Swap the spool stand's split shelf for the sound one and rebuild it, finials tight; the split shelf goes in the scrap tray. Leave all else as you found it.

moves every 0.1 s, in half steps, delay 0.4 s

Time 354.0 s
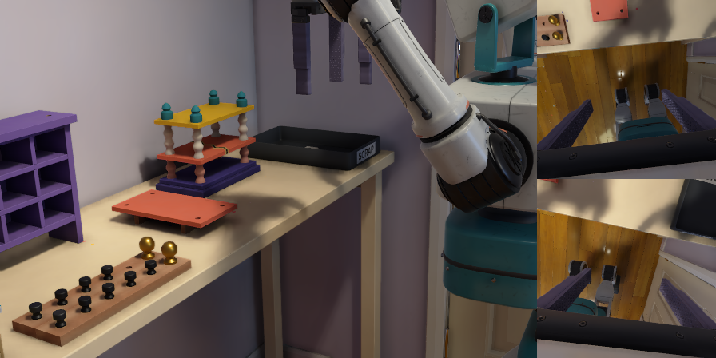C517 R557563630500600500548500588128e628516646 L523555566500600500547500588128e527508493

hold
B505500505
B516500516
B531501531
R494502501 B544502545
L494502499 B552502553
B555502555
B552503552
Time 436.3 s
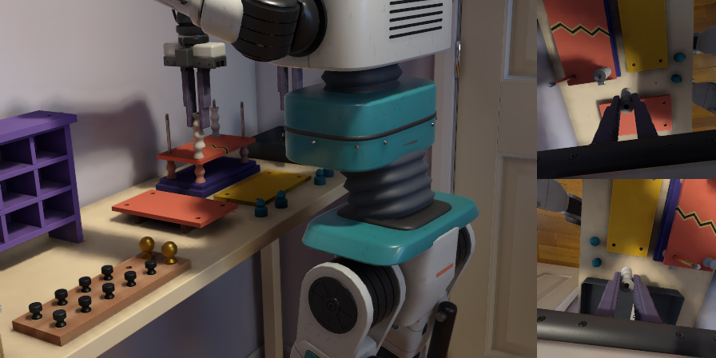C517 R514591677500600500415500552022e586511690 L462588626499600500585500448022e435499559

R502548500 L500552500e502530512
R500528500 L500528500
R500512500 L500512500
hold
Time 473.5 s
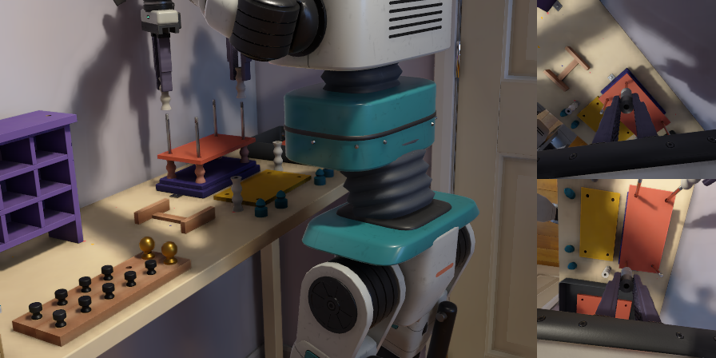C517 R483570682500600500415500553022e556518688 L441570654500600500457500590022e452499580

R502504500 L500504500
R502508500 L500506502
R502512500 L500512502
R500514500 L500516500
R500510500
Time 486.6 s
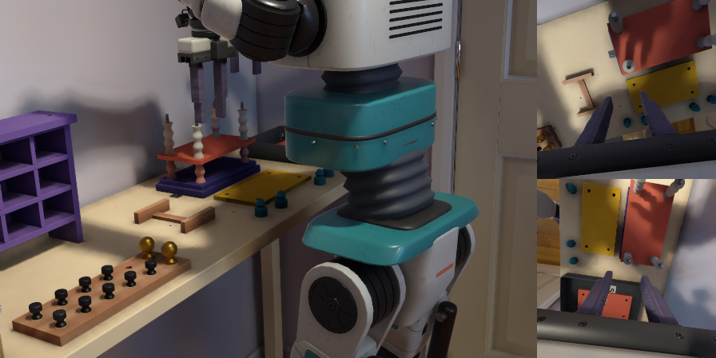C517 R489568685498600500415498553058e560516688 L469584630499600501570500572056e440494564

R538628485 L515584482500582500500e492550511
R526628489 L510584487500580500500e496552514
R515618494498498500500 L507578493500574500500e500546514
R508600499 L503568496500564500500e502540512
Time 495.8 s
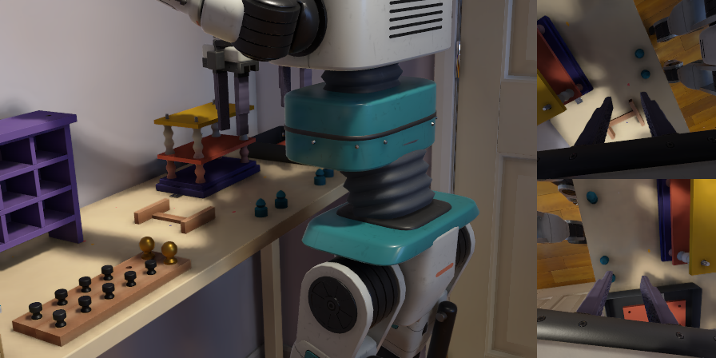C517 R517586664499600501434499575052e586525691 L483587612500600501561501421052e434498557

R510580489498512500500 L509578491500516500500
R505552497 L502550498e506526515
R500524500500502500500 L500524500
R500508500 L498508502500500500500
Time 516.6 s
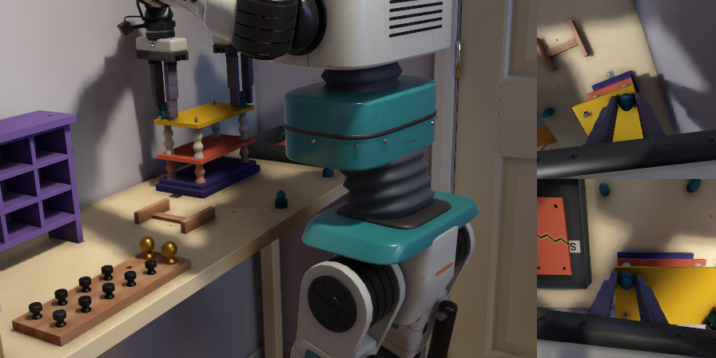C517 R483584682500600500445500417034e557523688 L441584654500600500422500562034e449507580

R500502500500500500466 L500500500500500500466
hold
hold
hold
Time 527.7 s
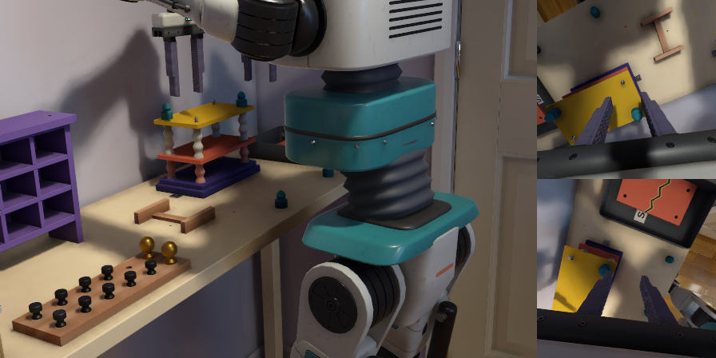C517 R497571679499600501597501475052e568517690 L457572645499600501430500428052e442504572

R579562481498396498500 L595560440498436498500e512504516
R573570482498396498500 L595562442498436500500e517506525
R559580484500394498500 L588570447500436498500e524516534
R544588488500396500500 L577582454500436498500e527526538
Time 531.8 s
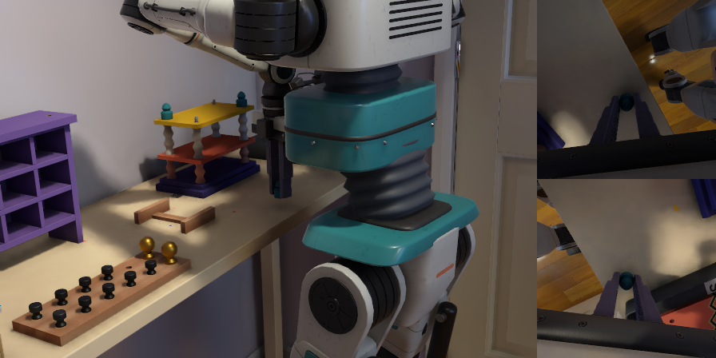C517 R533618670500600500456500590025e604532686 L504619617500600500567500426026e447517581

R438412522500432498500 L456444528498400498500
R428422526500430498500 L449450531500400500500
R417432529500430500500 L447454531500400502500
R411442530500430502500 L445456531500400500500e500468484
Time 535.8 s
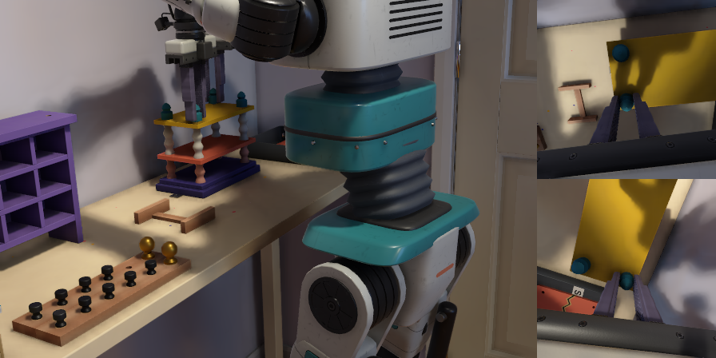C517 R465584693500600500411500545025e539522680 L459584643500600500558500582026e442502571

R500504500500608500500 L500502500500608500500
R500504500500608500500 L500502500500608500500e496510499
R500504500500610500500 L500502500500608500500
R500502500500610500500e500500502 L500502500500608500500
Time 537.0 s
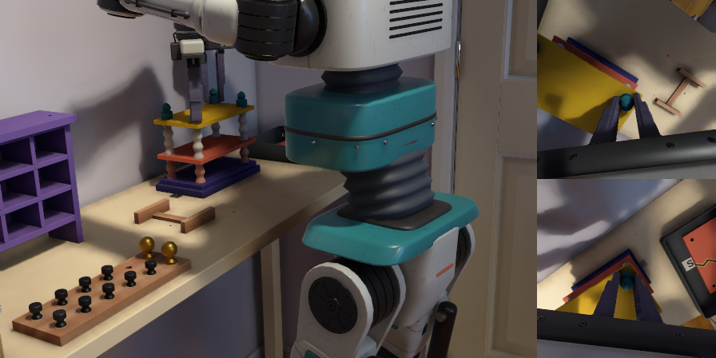C517 R465584693500600500598500518025e538524680 L459584643500600500504500400026e439511571

R500502500500608500500e500498500 L500502500500608500500e500506502
R500502500500608500500 L500502500500608500500
R500502500500600500500 L500502502500600500500
R500502500500562500500 L500502502500562500500
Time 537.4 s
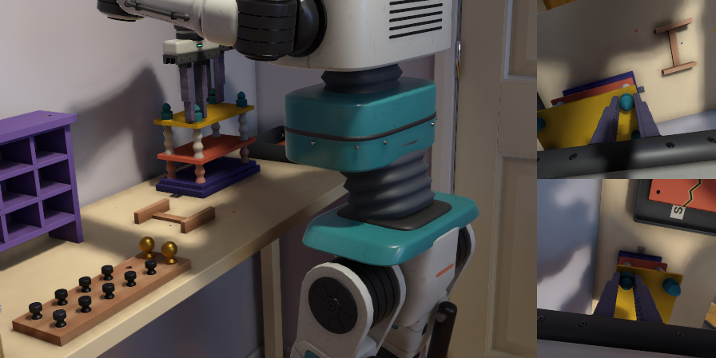C517 R465584693500600500580500440025e539524680 L459584643500600500429500429026e439512571

L500502502500522500500
R500502500500504500500
hold
hold
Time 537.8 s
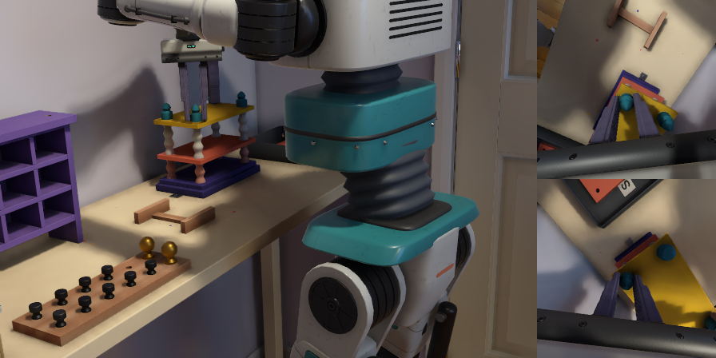C517 R465584693500600500517500401025e539524680 L459584643500600500400500497026e439514571

R500502500500498500510 L500502502500498500510
R500502500500498500509 L500502502500498500508
hold
hold
R500500500500494500500 L500500500500492500500
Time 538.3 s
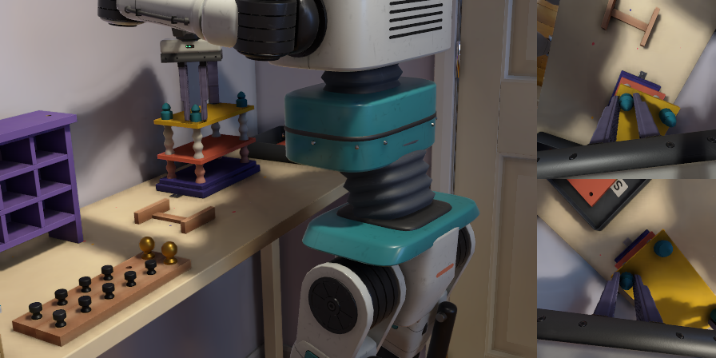C517 R465584693500600500512500401025e539525680 L459584643500600500400500502026e439515571

R500498500500454500500 L500498500500454500500e500492498
R500498500500414500500 L500498500500412500500
R500500500500396500500 L500500500500396500500e500492498
R500502500500392500500 L500500500500392500500
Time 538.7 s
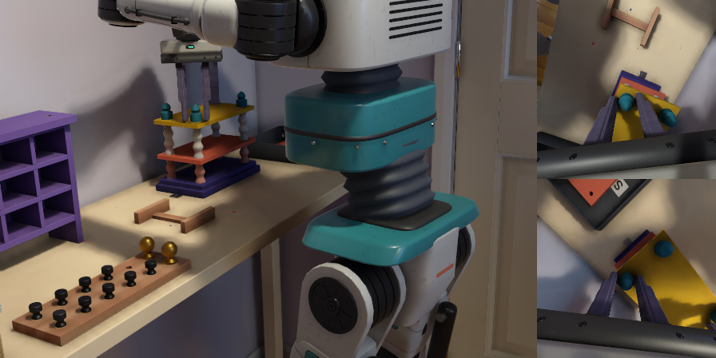C517 R465585693500600500513500401035e539525680 L459585644500600500400500501036e439515571

R498500500500392500500e500492500 L498498500500392500500e500490498
R500500500500392500500 L500500500500392500500
R500498500500392500500 L500500500500392500500e502490500
R500500502500392500500 L500500500500392500500
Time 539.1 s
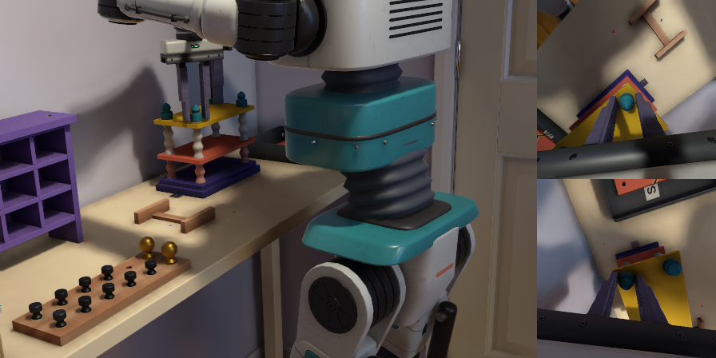C517 R465585693500600500563500422034e539525680 L459585643500600500414500449034e439514571

R500500500500392500500 L500500500500392500500
R500500500500394500500e500494500 L500500498500392500500e502490500
R500500500500394500500 L500500500500394500500
R500498500500392500500 L500500500500394500500e504486501
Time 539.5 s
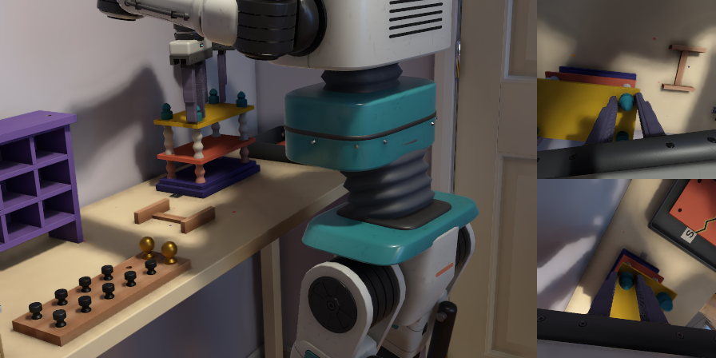C517 R465585693500600500600500494034e539524680 L459584643500600500480500402034e439512571

R500500500500392500500 L500500500500392500500
R500500500500392500500 L500498500500392500500
R500500500500392500500 L500500500500392500500e506486503
R500500500500392500500 L500500500500392500500
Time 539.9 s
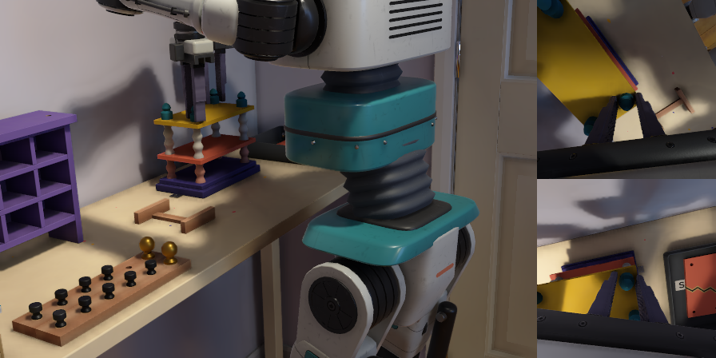C517 R465585693500600500572500569034e539523680 L459584643500600500559500419034e440510571

R500498500500392500500e500492500 L500500500500392498500
R500500500502392500500 L500500500500392498500
R500500500502392500500 L500500500500392500500e508486503
R500502500500394500500 L502500500500394500500
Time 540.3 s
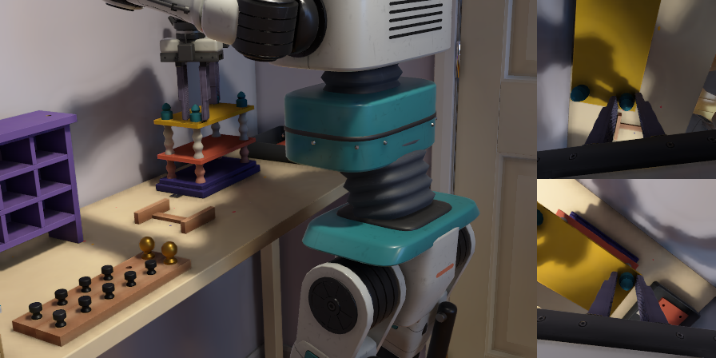C517 R465584693500600500497500600034e539523680 L459584643500600500599500489034e440507571

R500498502500394500500e500494500 L500498500500394500500
R500498500500392500500 L498498500500392500500
R500500500500392500500 L500500500500392500500e510482501
R500502500500392500500 L500502500500392498500
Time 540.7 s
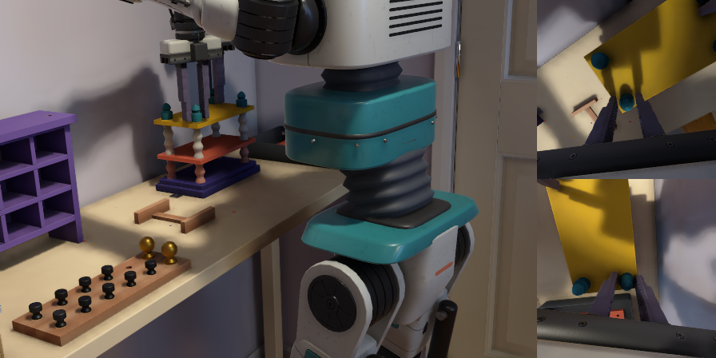C517 R465585693500600500424500565034e539523680 L459584643500600500575500566034e441504571

R500498500500392500500e500496500 L500498500500392500500
R500498500500392500500 L500498500500392500500
R500500500500392500500 L502500500500392500500e514480504
R500502500500400500500 L500502500500400500500
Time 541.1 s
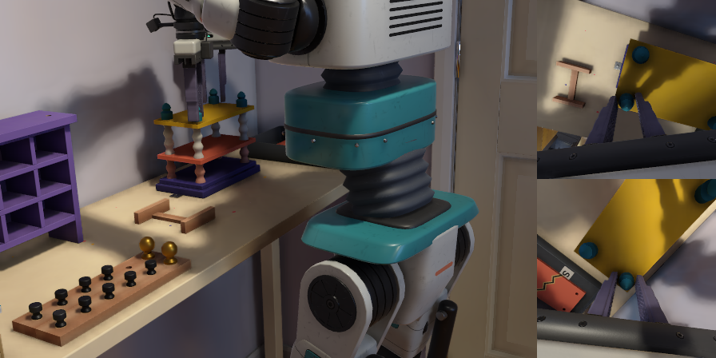C517 R465584693500600500401500489034e539523680 L459584643500600500503500600034e443500572

R500500500500438500500 L500500500500440500500
L500500500500480500500
hold
R500502500500500500466 L500500500500500500466
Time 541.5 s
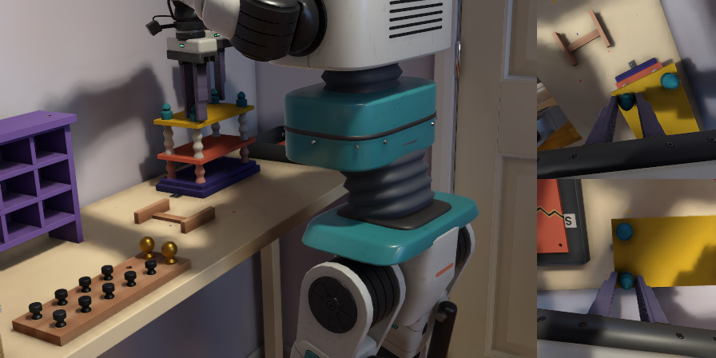C517 R465584693500600500433500426034e539522680 L459584643500600500436500576034e445497572

hold
R500500500
hold
hold
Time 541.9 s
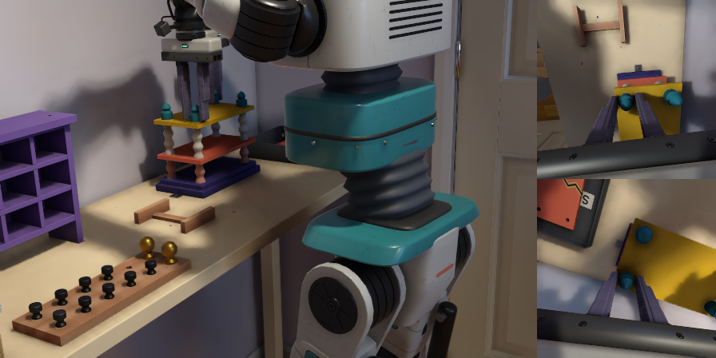C517 R465584693500600500465500406034e539523680 L459584643500600500412500547034e446496572

hold
R500500500500508500500 L500500500500508500500
R500500500500546500500e500492500 L500500500500546500500e498502500
R500500500500586500500 L500500500500588500500
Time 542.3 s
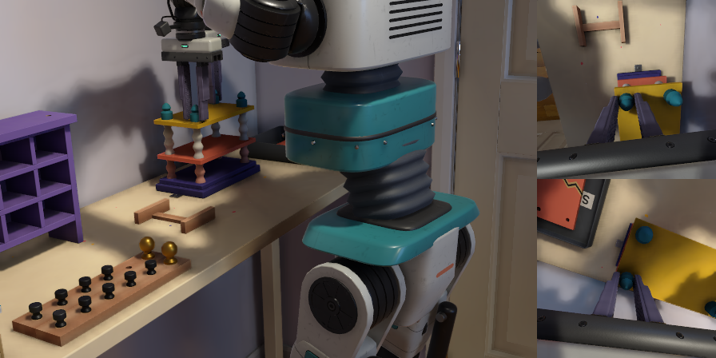C517 R465584693500600500466500406026e539523680 L459584643500600500412500547026e446496572

R500500500500604500500 L500500500500604500500
R500500500500608500500 L500500500500606500500
R500500500500608500500e500498500 L500500500500608500500e490516497
R500500500500608500500 L500500500500608500500
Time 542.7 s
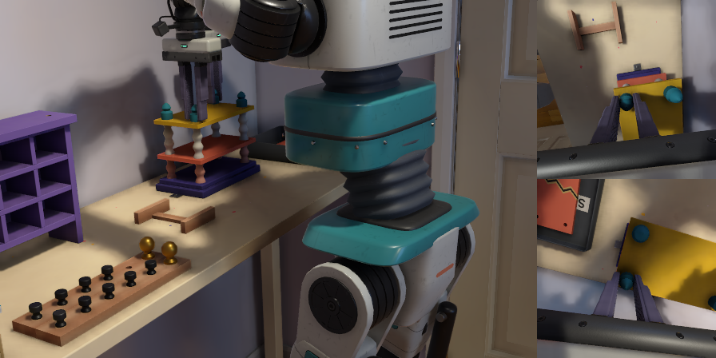C517 R465584693500600500451500413026e539522680 L459584643500600500420500560025e446496572

R500500500500608500500 L500500500500608500500e492514497
R500500500500608500500 L500500500500608500500
R500500500500608500500 L500500500500608500500
R500500500500608500500e502496500 L500500500500608500500e496512499
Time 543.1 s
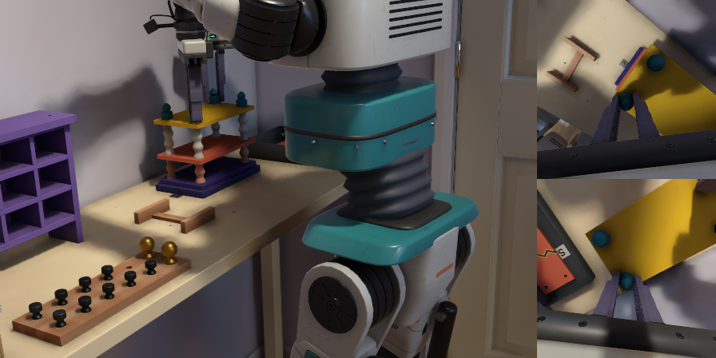C517 R465584693500600500403500475026e539522680 L459584643500600500489500599025e443500572

R500500500500608500500 L500500500500608500500
R500500500500608500500 L500500500500606500500
R500500500500608500500 L500500500500606500500e496510499
R500500500500608500500 L500500500500608500500
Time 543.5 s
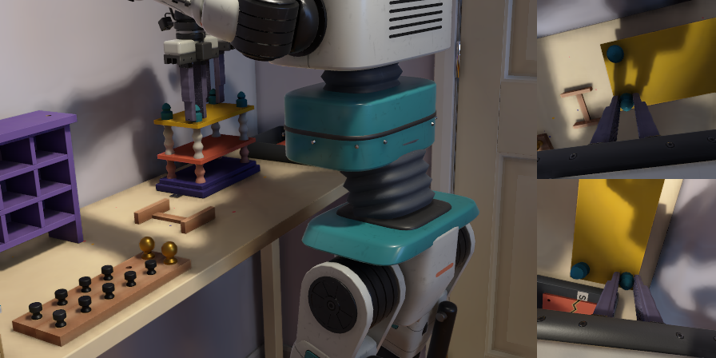C517 R465584693500600500416500555026e538523680 L459584643500600500566500575025e441504571

R500500500500608500500 L500500500500608500500
R500500500500608500500e500496500 L500500500500608500500e496510497
R500500500500608500500 L500500500500608500500
R500500500500608500500 L500500500500608500500e498508500
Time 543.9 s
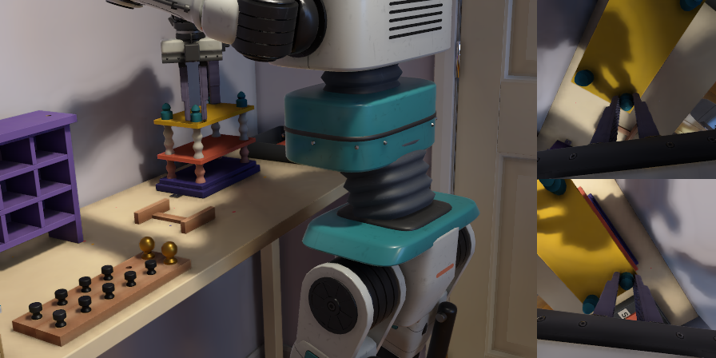C517 R465584693500600500484500599026e539523680 L459584643500600500600500503025e440507571

R500500500500606500500 L500500500500608500500
R500500500500606500500 L500500500500608500500
R500500500500608498500 L500500500500608500500e500506502
R500500500500608498500 L500500500500608500500
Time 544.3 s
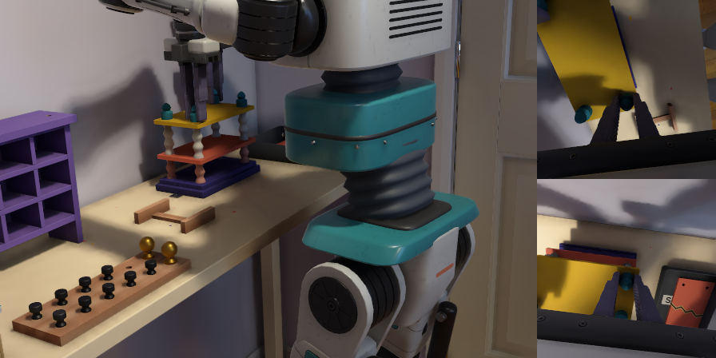C517 R465584693500600500562500578026e539523680 L459584643500600500569500428025e440510571

R500500500500608500500e500496500 L500500500500608500500e500506502
R500500500500608500500 L500500500500608500500
R500500500500608500500 L500500500500608500500
R500500500500608500500 L500500500500606500500e500504500
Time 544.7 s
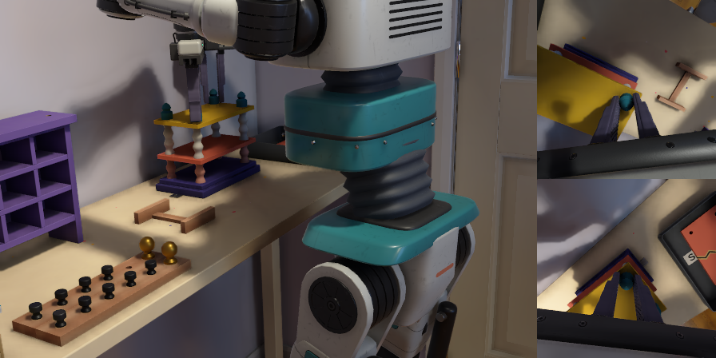C517 R465585693500600500600500508026e539524680 L459584643500600500494500400025e439512571

R500500500500608500500 L500500500500608500500
R500500500500600500500e498496500 L500500500500600500500e500506502
R500500500500562500500 L500500500500562500500
R500500500500522500500
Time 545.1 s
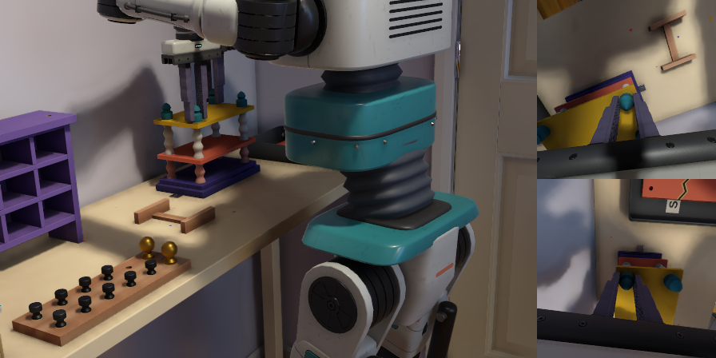C517 R465585693500600500573500432026e539524680 L459584643500600500422500437025e439514571

hold
L500500500500500500500
R500500500500498500510 L500500500500500500510
R500500500500498500508 L500500500500500500509
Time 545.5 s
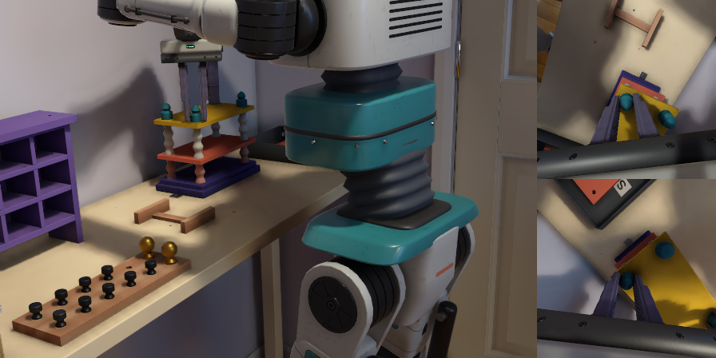C517 R465585693500600500514500401026e539524680 L459584643500600500400500500025e439515571

R500500500500500500500
hold
hold
hold
R500500500500492500500 L500500500500492500500
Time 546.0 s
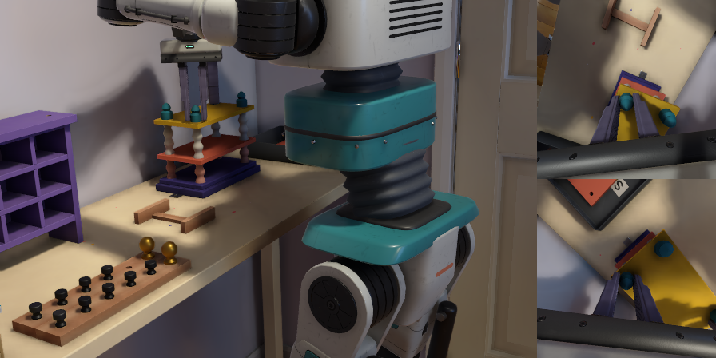C517 R465585693500600500513500401026e539524680 L459584643500600500400500501025e439515571

R500500500500454500500 L500500500500454500500
R500500500500414500500 L500500500500414500500e500494498
R500500500500396500500 L500500500500396500500
R500498500500392500500 L500498500500392500500e502488500
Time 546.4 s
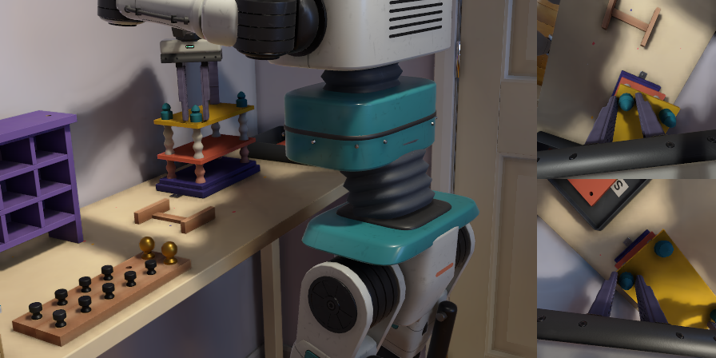C517 R465585693500600500513500401034e539524680 L459584643500600500400500501034e439515571

R500500500500392500500 L500500500500392500500
R500500500500392500500e498492500 L500500500500392500500e500498500
R500500500500392500500 L500500500500392500500e502490500
R500498500500392500500 L500500500500392500500
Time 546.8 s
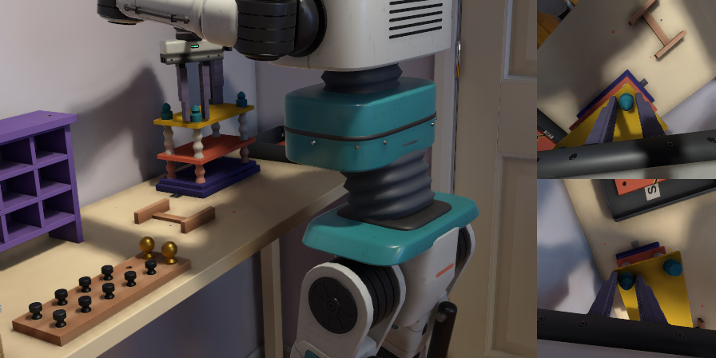C517 R465585693500600500563500422034e539524680 L459584643500600500414500448034e439514571

R500500500500392500500 L500500500500394500500
R500500500500392500500 L500500500500394500500e502490500
R500500500500394500500 L500500500500392500500
R500500500502394500500 L500500500500392500500e504488503
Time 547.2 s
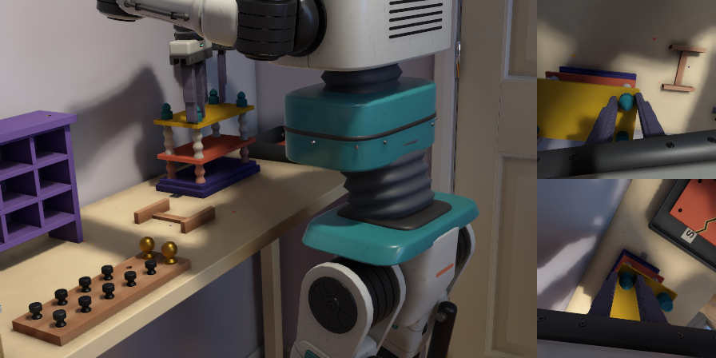C517 R465584693500600500600500494034e539523680 L459584643500600500480500402034e439512571

R500500500502392500500 L500500500498392500500
R500500500500392500500e498492500 L500500500500392500500e504488501
R500500500500392498500 L500500500500392500500
R500498500500392500500 L500500500500392500500e506486503
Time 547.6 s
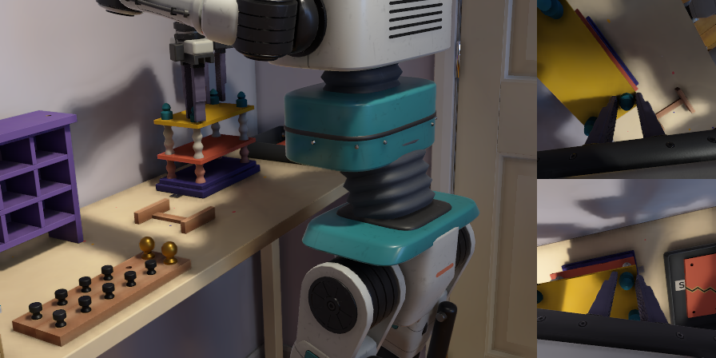C517 R465584693500600499572500569034e539524680 L459584643500600500559500419034e439510571

R500500500500392500500 L500500500500392500500
R502502500500392500500 L500500500500392498500
R500502500500392500500 L500500500500394498500e504488501
R500500500500392500500 L500498500500394500500
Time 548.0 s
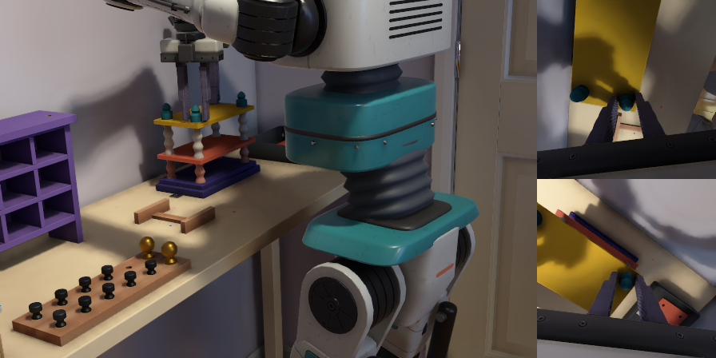C517 R465584693500600500498500600034e539523680 L459584643500600500599500489034e440508571

R500498500500392500500e500492500 L502500500500392500500e508480501
R500500500500394500500 L500500500500392500500
R500500500500394500500 L498500500500392500500
R500502500500392500500 L500500500500392500500e508484501
